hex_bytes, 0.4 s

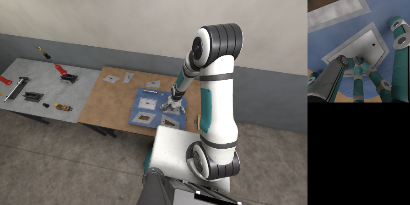R 147 870 387, 0 100 0, 17 0 98, 0, tips 0 -6 146, 88 -29 145, 6 6 147, -6 6 148, -96 -31 142. Base. Camera 922, 0 90 44, 100 0 0

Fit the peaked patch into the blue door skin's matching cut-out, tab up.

80E80C735800800800F9980075485F8008008008958A287276F8AB870800800800800800800
